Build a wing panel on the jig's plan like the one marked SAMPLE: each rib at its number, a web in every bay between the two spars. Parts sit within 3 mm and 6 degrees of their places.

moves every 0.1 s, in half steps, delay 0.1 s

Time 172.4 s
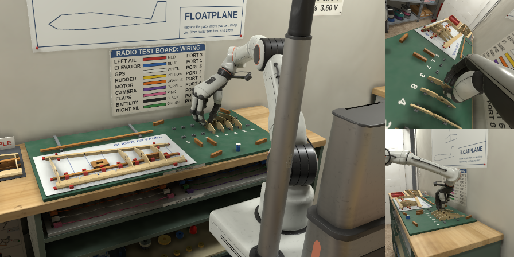C523 R522647634496600498412496452013t522549676i533584678m509584678r486557594l469556585e567560557

Rt500504500i500496500m500495500
Rt500504500i500495500m500495500
Rm500495500
Rt500503500i500495500m500495500
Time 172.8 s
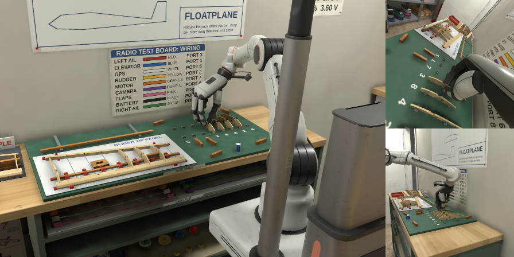C523 R522647634496600498412496452002t522554676i534577678m509577678r486557594l469556585e567560556

Rt500501500i500495500m500496500
Rt500503499i500499499m500499499r500500499l501500499
Rt500505498r500500496l501500496
Rt500508498i499498499m500498499
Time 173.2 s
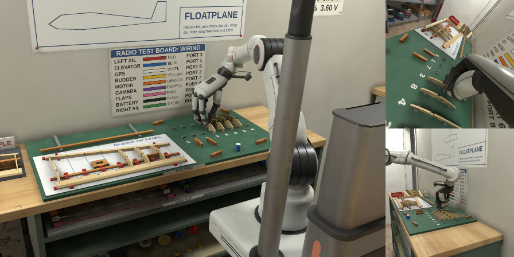C523 R522647634496600498412496452001t522554676i534576678m509576678r486557593l470556584e567560556

Rt500506499r500500496l501501496
Rm500496499r500500496l501501496
hold
Rr500501496l500501497
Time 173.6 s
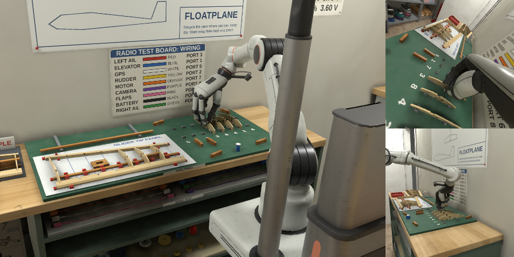C523 R522647634496600498412496452000t521555677i534576678m509576678r486557587l470557578e567560556

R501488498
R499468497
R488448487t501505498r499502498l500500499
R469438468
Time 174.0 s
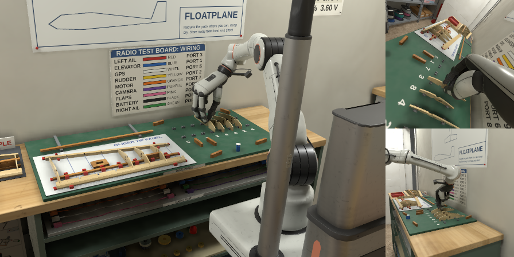C523 R521641633496600498412496452000t522555677i534576678m509576678r486558585l470557577e567558555

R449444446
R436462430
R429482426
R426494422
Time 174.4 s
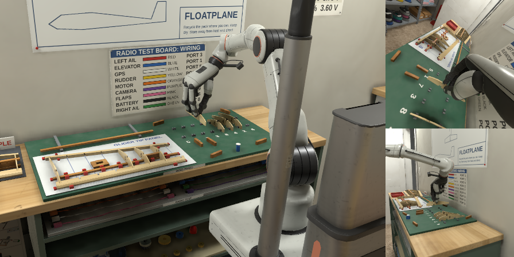C523 R507633619497600499412497452000t522558675i533574678m509574677r486559584l469557576e563550543

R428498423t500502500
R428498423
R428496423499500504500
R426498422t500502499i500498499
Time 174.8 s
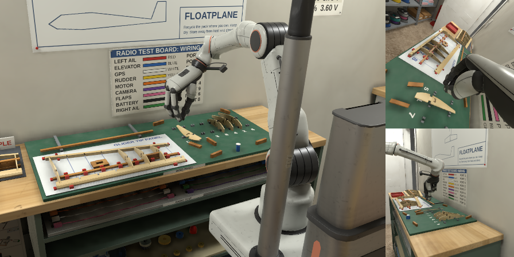C523 R491633602497600498412496452000t522558676i533574678m509573677r486559584l469557576e560544533

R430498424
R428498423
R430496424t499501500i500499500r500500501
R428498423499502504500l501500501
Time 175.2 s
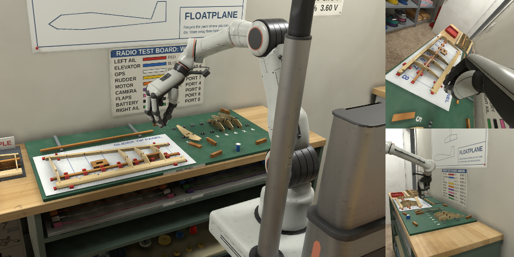C523 R472633584497600498412496452000t522558676i534574678m509573677r486559584l469557576e557541525

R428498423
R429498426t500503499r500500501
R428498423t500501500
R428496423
